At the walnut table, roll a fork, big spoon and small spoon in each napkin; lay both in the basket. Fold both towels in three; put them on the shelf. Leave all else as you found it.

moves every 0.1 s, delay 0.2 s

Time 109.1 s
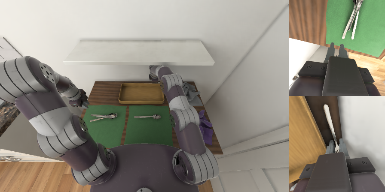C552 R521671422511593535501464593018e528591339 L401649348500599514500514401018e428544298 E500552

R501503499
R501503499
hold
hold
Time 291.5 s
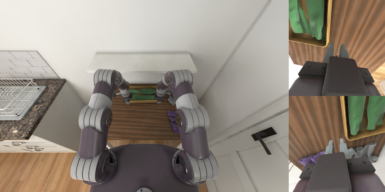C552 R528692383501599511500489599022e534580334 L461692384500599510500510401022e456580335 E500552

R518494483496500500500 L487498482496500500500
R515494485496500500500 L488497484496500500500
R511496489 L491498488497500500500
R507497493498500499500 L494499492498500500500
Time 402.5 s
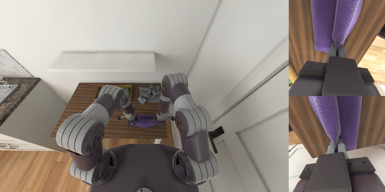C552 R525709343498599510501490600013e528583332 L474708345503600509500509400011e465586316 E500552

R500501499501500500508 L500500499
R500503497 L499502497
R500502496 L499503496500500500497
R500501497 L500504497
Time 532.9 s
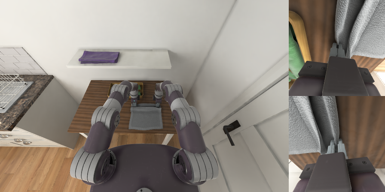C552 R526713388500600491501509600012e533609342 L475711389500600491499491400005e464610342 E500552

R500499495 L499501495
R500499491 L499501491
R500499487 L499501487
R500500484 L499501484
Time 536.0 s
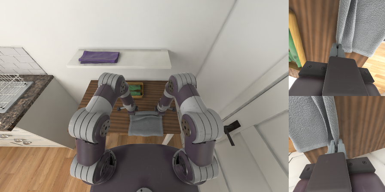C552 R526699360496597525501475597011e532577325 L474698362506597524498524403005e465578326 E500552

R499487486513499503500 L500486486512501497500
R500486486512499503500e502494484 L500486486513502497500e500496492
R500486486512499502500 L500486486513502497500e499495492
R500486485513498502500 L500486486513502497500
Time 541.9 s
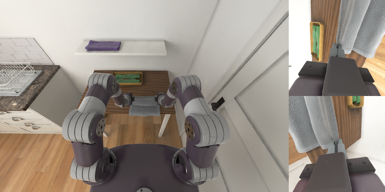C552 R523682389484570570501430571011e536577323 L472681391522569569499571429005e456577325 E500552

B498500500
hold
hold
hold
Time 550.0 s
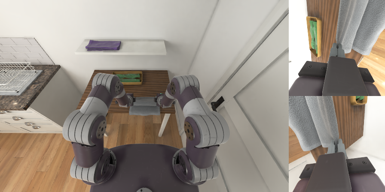C552 R523684387488572568501432573011e534578322 L472683389512573568499568427005e460577324 E500552

R500511491501500500500 L500510491501500499500
R500511491502499500500 L499510491502500499500
R500510492502499501500 L499510492
R500510493502500501500 L500510493502500500500
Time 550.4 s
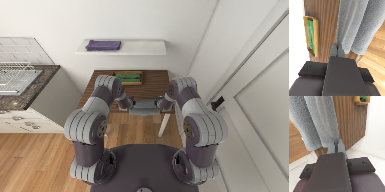C552 R523689383488572568501431573011e533581323 L472688385512572568499569427005e461580325 E500552

R500510493502500500500 L500509493503501500500
R500508494502500500500 L500508494
R500505495 L500506495502500499500
R500503496501500500500 L500503496
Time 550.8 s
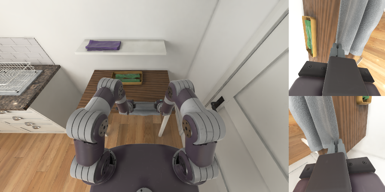C552 R523694380488570570501429570011e533586324 L472693382513570570499571429005e461585326 E500552

R500501498
hold
hold
hold
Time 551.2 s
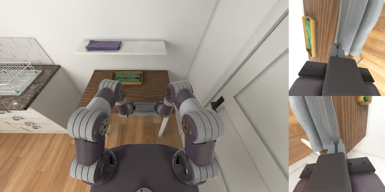C552 R523696379487569572501428569011e533588325 L472695381514569571500572430005e461587326 E500552

hold
R500500499 L500500500
R500501500501500500500 L500501500501500500500
R500502502502500500500 L500502501502500500500
R500503503503500500500 L500503501503500500500
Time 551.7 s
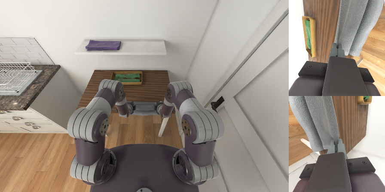C552 R523696379487569572501428569011e533588325 L472695381514569571500572430005e461587327 E500552

R500505504503500500500 L500504502504500500500
R500505504503499500500 L500505502504500500500
R500505504504499500500 L500505502504501500500
R500505504504500500500 L500505502503501500500
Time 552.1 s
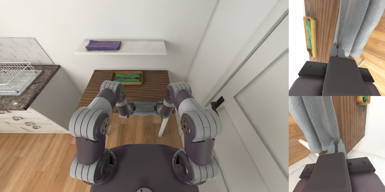C552 R523698381487566574501426567011e533591326 L472697382514566573499574433005e461590327 E500552

R500505503503500500500 L499504502503500500500
R500504502502500500500 L499503501503500499500
R500502502502500500500 L500502500503500499500
R500501501 L500501500502500500500
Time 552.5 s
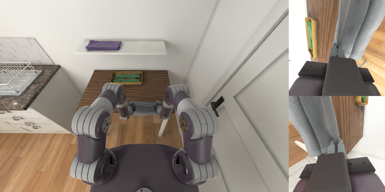C552 R523700383487563577500422563011e533596327 L472699383514563576499577436005e461595328 E500552

R500501499501500500500
L500500499
hold
hold
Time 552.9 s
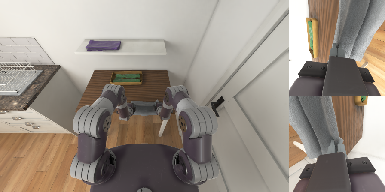C552 R523702384487561578500421562011e533598327 L471700384515561578499579438005e461597329 E500552

R500499499 L500499498501500500500
R500500497501500500500 L500500497502500500500
R501501495503500501500 L500501496503500500500
R500501493504499501500 L500502496504501499500
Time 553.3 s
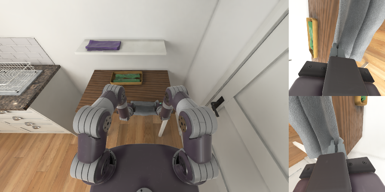C552 R523702383487561578500421561011e533598327 L472700383515561578499579439005e461597329 E500552

R500501492504499500500 L500502495504501499500
R500503491504500500500 L500502494505501500500
R500503492505500501500 L500503493505501500500
R500502491505499501500 L500503493505500499500
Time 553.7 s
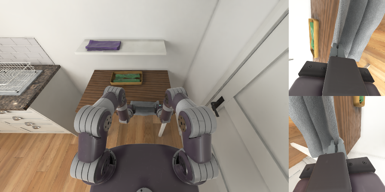C552 R523703381486556581500418557011e533601327 L471702382516557581499582443005e461600329 E500552

R500502491505499500500 L500502493505500499500
R500502491505499500500 L500502492505501500500
R500502491505499501500 L500502492506501500500
R500501491505499501500 L500501491506501499500
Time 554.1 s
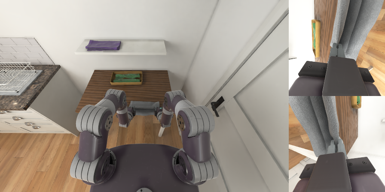C552 R523704377485550585500414551011e532605326 L472703379517551585499586449005e461605328 E500552

R500502491505500500492 L499501491505500499500
R500501492504500500500 L499501492504500499500
R500500494503500500497 L500500494504501500500
R500500496502500500500 L500500496
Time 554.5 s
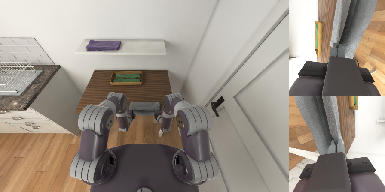C552 R523705374484544588500411545009e532610326 L471704376518544588500589455005e462610328 E500552

L500500498501500500500
R500499499501499500500
hold
hold
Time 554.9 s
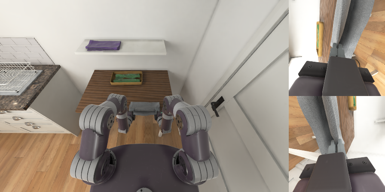C552 R523705373484542589500410543009e532612325 L471705375519542589499591458005e462612327 E500552

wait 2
R500500499501500500500 L500500499501500500500
R500501498502500500500 L500501498503500500500
R500502497504500500500 L500502497504500500500
R500503497505500501508 L500503497505500499510
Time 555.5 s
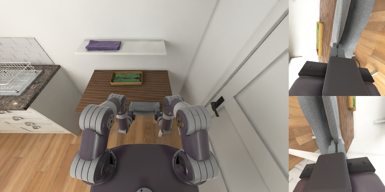C552 R523706373483541590500409542009e533613325 L472705375519541589499591458005e462613327 E500552

R500502497505500501500 L500502498505500499504
R500500497505500500512 L500500498505500500508
R500498498504500500500 L500497498504500500500
R500496499503500500510 L500495499503500500518
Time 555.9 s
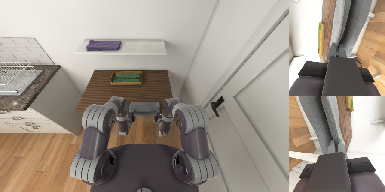C552 R523707372483535592501407536011e532618325 L471706374519535592500593464009e462618327 E500552

R500496497503500500500 L500495497503500500500
R499496495503500500504 L500495495503501500504
R500497492502499500500 L500496492503501500500
R500497489502499500505 L499497490503500500504
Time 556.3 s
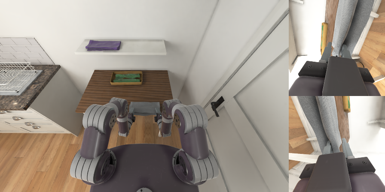C552 R523706371483531594501405531033e532620324 L471705373519531593500595469034e462619326 E500552

R500497488502500500500 L500498488502500499500
R500498488503500500504 L500498488502501499504
R500498488503499501500 L500497488503501500500
R500499488503499501505 L500498488503501500505
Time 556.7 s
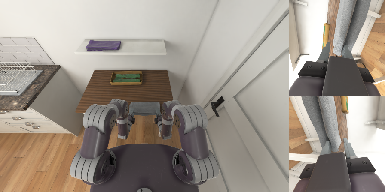C552 R523705367482528594500404528042e532621323 L471704369520527594500596472042e462621325 E500552

R500500488503499500500 L500501487503501500500
R500502487503499500506 L500503487504501500506
R500505486504499500500 L500504487504501499500
R499507487505499500504 L500507487504501499505
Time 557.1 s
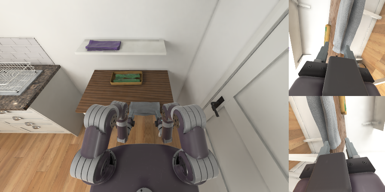C552 R523705363481524595501403524051e532624321 L471704364521524595500597476051e462624323 E500552

R500510488505499500500 L500509489504501500500
R500512491504499500500 L500511491504500500500
R500512494503500500500 L500512494503500500500
R500511497502500500503 L500511497502500500503
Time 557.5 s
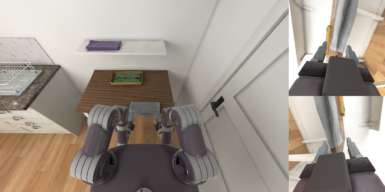C552 R523708357479517596500402518061e532632319 L471707359523518596500598482062e462631321 E500552

R500508498 L500508498502500500500
R500505498501500500500 L500506498
R500503498
hold
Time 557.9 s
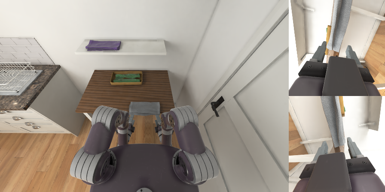C552 R523713356479514597500401514064e532639317 L471712358523514596500599486065e463638319 E500552

hold
hold
R500499502 L500499501
R500498505500500500504 L500499504500500500503
R499498508 L500498508
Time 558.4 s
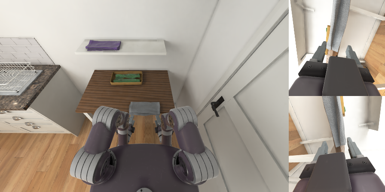C552 R523714356479513597500401514064e532640316 L471713358523514596500599486065e462639319 E500552

R499498510 L500498511500500500503
R499497513500501500500 L500498513
R499497514500501500505 L500497514500499501503
R499497514 L500497515
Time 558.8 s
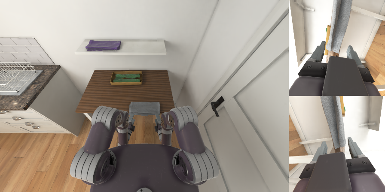C552 R523714359479513597500401514068e532639318 L471712361523514596500599486071e462638320 E500552

R500497514 L500497515500499500500
R500497513 L500497513
R500497511499501500500 L500497511
R500496509 L500497509
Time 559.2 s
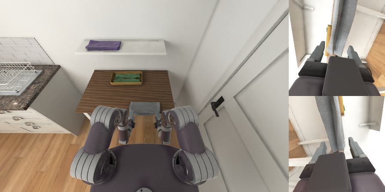C552 R523713366480513597501401514073e532637320 L471712368522514597500599486074e461636322 E500552

R500496507 L500496507500499500497
R500494505499500500500 L500494505499499500500
R500492502498500500497 L500492502498500500500
R500491500498501500500 L500491500497500500500
